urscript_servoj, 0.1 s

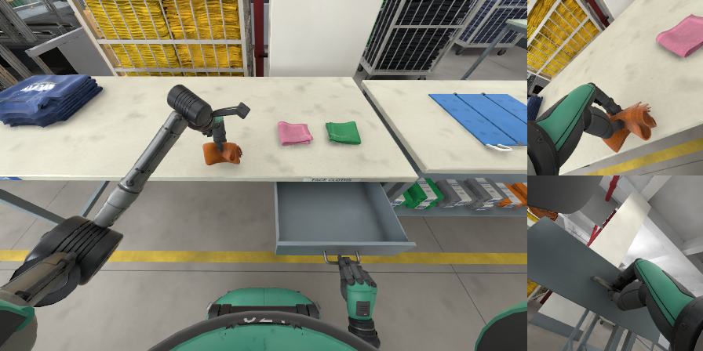R joints 2 50 -83 88 -105 -102 141, 262 -236 706, 95 -1 -33, 33 0 95, 0, tips 16 41 123, 20 50 125, 5 44 122, -10 43 56, -22 42 51. L joints 43 25 -33 106 18 -92 39, 563 137 899, 0 0 -100, -100 -6 0, 6, tips 14 -29 125, 25 -50 126, 6 -51 126, -10 -43 56, -22 -42 51. Torso joints 239. Base. Head 0 45. Camera 139 0 1283, 61 0 -79, 0 -100 0
servoj([0.0332, 0.8787, -1.4515, 1.5423, -1.8255, -1.7806, 2.4648]) # right
rq_move(255) # right
set_thumb([0.016, 0.041, 0.123]) # right
set_index([0.020, 0.050, 0.125]) # right
set_middle([0.005, 0.044, 0.122]) # right
set_ring([-0.010, 0.043, 0.056]) # right
set_little([-0.022, 0.042, 0.051]) # right
servoj([0.7549, 0.4400, -0.5749, 1.8538, 0.3212, -1.6093, 0.6810]) # left
rq_move(239) # left
set_thumb([0.014, -0.029, 0.125]) # left
set_index([0.025, -0.050, 0.126]) # left
set_middle([0.006, -0.051, 0.126]) # left
set_ring([-0.010, -0.043, 0.056]) # left
set_little([-0.022, -0.042, 0.051]) # left
set_torso([0.239])
set_base([0.000, 0.000, 0.0000])
set_head([0.0013, 0.7787])

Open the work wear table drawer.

servoj([0.0090, 0.8827, -1.4636, 1.5435, -1.8371, -1.8063, 2.4614]) # right
set_thumb([0.019, 0.068, 0.109]) # right
set_index([0.019, 0.035, 0.118]) # right
set_middle([0.005, 0.035, 0.116]) # right
servoj([0.7526, 0.4417, -0.5748, 1.8620, 0.3199, -1.6125, 0.6833]) # left
rq_move(255) # left
set_thumb([0.019, -0.067, 0.110]) # left
set_index([0.018, -0.032, 0.117]) # left
set_middle([0.004, -0.034, 0.116]) # left
set_little([-0.021, -0.041, 0.051]) # left
set_base([0.000, 0.000, 0.0006])
